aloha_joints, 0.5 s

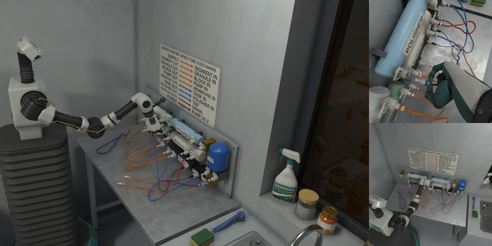R joints 55 -7 69 -5 -104 96, 661 -153 1060, 29 61 -74, 16 -79 -59, 0, tips 18 37 106, 23 53 108, 7 45 62, -10 43 56, -22 42 51. Torso joints 397. Base. Camera 108 -1832 1970, 36 82 -44, 93 -38 5
[0.959, -0.121, 1.200, -0.091, -1.809, 1.669, 0.00, 0.018, 0.037, 0.106, 0.023, 0.053, 0.108, 0.007, 0.045, 0.062, -0.010, 0.043, 0.056, -0.022, 0.042, 0.051, 0.397, 0.000, 0.000, 0.000]

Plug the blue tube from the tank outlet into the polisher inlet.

[0.978, -0.123, 1.160, -0.092, -1.784, 1.672, 0.00, 0.018, 0.042, 0.103, 0.020, 0.048, 0.105, 0.007, 0.045, 0.063, -0.010, 0.043, 0.056, -0.022, 0.042, 0.051, 0.397, 0.000, 0.000, -0.001]
